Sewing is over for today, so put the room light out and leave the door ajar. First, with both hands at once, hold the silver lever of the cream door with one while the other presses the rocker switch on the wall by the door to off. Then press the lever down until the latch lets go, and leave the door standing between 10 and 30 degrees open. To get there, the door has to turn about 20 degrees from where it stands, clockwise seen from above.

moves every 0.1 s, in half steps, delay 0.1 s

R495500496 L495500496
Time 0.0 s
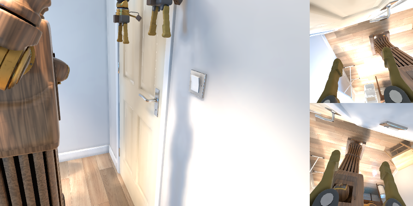C521 R502512441500600500542500409100e450454379 L457526532500600500541500409100e394450485

Le550524507
Le566524489
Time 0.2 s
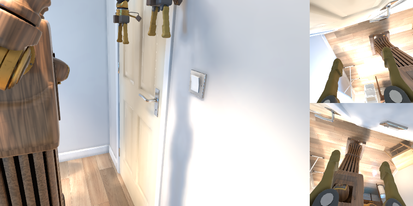C521 R502511441500600500542500409100e450454379 L457526532500600500542500409100e395450484

Le580528472
Le588532465
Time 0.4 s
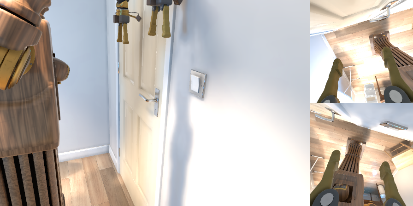C521 R502511441500600500542500409100e450454379 L457526532500600499542500409100e398450481

Le588536465
R498502493504502498500 L496506495508506496500
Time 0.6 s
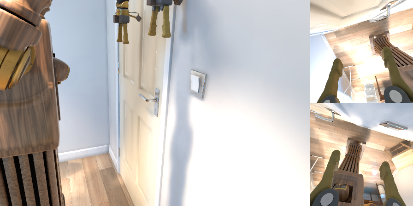C521 R502511441500600500542500409100e450454379 L457526532500600499542500409100e403451476

R499508492508502493500 L494518491516512492500e545518469
R502514487513504490500 L492532484527518487500e525508463
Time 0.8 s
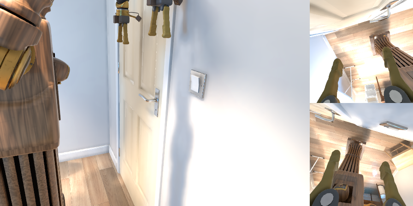C521 R502512441501600501541501409100e449453378 L457527532502600503539502408100e404451471

R504520481517504487500 L489542477533522485500
R508524476517504487500 L489552472538526486500
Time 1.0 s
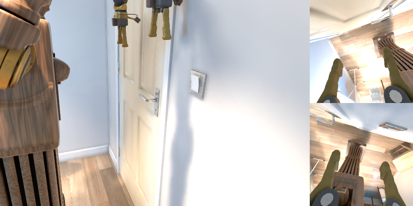C521 R503514439505600505540503408100e448452375 L457531530506599512533509406100e403449466

R511528476517504487500 L490558470540528487500
R512530477517506487500 L490562470540528487500
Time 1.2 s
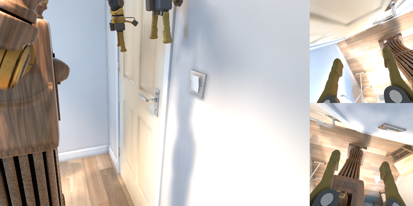C521 R504516437509599510539506408100e447450371 L456536528512597522526519405100e401448460

R511530478518506486500 L490564470540528487500
R511528476518506486500 L490562470540528487500
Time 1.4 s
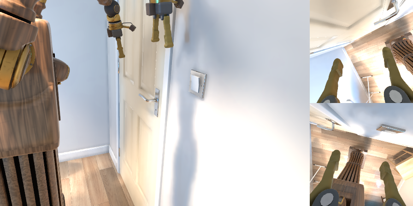C521 R506519436513598515537509408100e446449368 L456541525517593532519529406100e401448456

R511528476518504486500 L493562470538528489500
R511528476518504489500 L497562470538530489500
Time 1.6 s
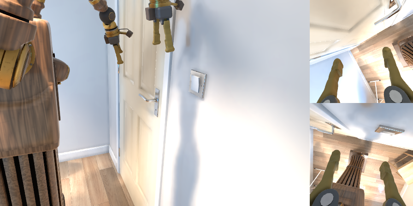C521 R507522434517597520537513408100e445447365 L455547523524588541513539409100e401448454

R512530477518504489500 L499562472538532489500
R512530477518506489500 L500564473536532489500
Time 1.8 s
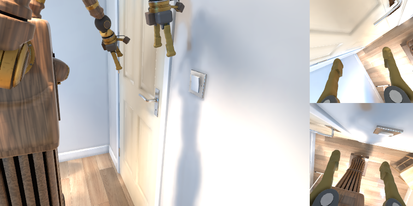C521 R508524432520595525536517408100e444447362 L455553520530582548506549413100e404449452

R512530477520506487500 L501564471536532489500e586550519
R513528480520506487500 L506564472534532488500e592558533
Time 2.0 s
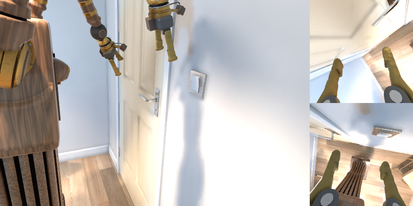C521 R510527430524592530535520409100e444446359 L456558518537576553499558418100e408452453

R513528480518504489500 L509564474534534488500e594566552
R514530481517504487500 L514564478534534488500e595576570
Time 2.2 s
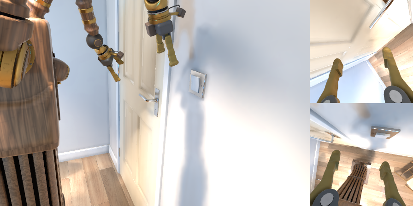C521 R511530428528590535535524409100e445446357 L457564516545569556494566425100e415456456

R514530481517504487500 L518564479535536486500e594590585
R516528482518504489500 L523562479533536485500e588602593
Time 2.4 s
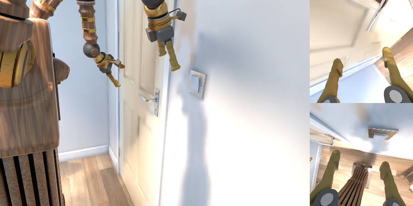C521 R513532427531587539535528410100e445446355 L458570514553562558488573433100e422462462

R516528482518504489500 L527560483532536484500e585614583
R516528482518504489500 L536558489532534484500e580622564
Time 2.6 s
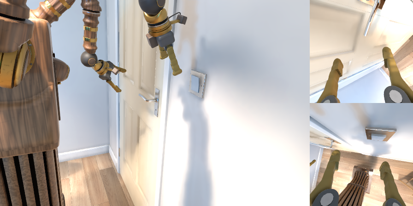C521 R514535425535583543534532412100e447446353 L461575513562554557485580441100e429470469

R517530483518504489500 L542556491532534484500e566624562
R520530487518504489500 L547552497531534481500e555622550
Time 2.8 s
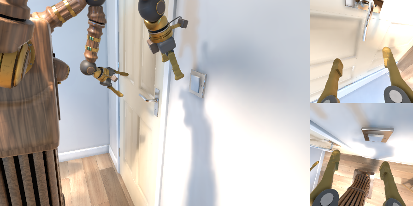C521 R516538424538580547535535413100e449447351 L465580512570546555483585451100e435480473

R521530488518504489500 L550546502531534481500e545618536
R523528492518504489500 L555540506531536481500
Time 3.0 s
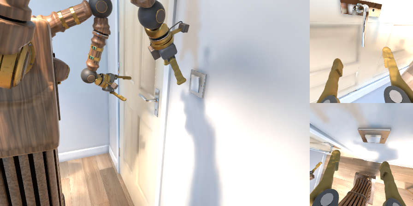C521 R518540423541576551535539415100e452449350 L469584512577537552483590461100e439490477

R525526493520504490500 L558534508531534481500
R524524498520504490500 L557526510527530483500
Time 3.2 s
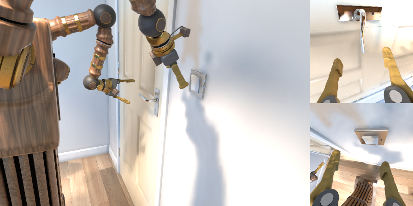C521 R521543423544571555535543417100e455450349 L474588513584528546485594471100e442499478

R522520501520504490500 L553520512522522487500
R518514506517504490500 L545514513514514491500
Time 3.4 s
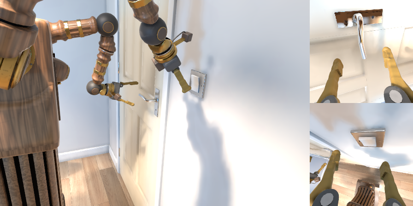C521 R523545423546567558535546419100e459453348 L480590514589521541487597479100e444505478

R515510506513504492500 L538510513
R512506507509502494500 L528506513
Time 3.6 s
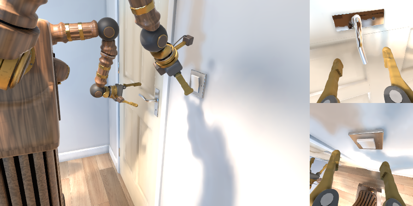C521 R525546423549563561536549420100e462454348 L483591515590518539489598483100e444508478

R508502506 L520504510
R504500505 L511502506
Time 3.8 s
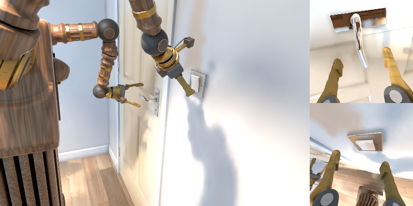C521 R526547424550561562536550421100e464455348 L486591517590517539489598483100e444508478

hold
hold
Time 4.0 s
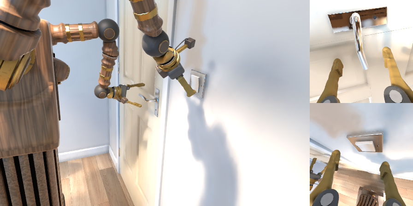C521 R527547424550561562536550421100e464456348 L487592517590517539489598483100e444508478

hold
hold
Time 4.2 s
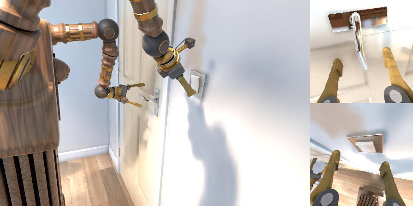C521 R527547425550561562536550421100e464456348 L487592517590517539489598483100e444508478

hold
hold
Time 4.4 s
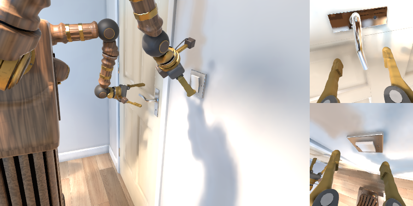C521 R527547424550561562536550421100e464456348 L487592517590518539489598483100e444508478

R492496497 L492498497
R491496498
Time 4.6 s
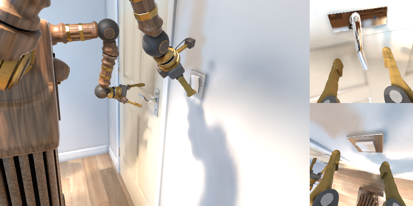C521 R526547424550561562536550421100e464456348 L487592517590518539489598483100e444508478

hold
hold
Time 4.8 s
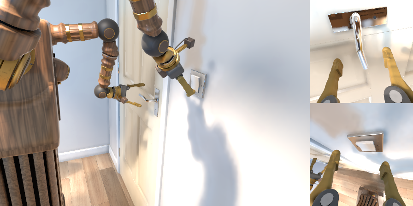C521 R526547424550561562536550421100e464455348 L486591517590517539489598483100e444508478

hold
R498498499500500500460 L497500498500500500460
